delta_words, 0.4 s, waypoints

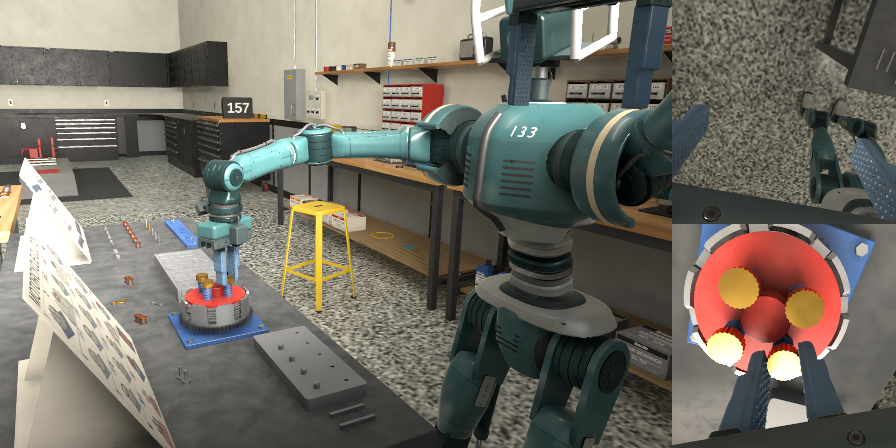R -218 362 1031, 0 100 0, 52 0 85, 23. L 206 -6 478, 0 100 0, -46 0 89, 110. Base. Camera 1355, 0 23 97, 100 -1 0

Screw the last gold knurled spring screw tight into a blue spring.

R right 1 cw 57 close 23 L right 0 B500500500
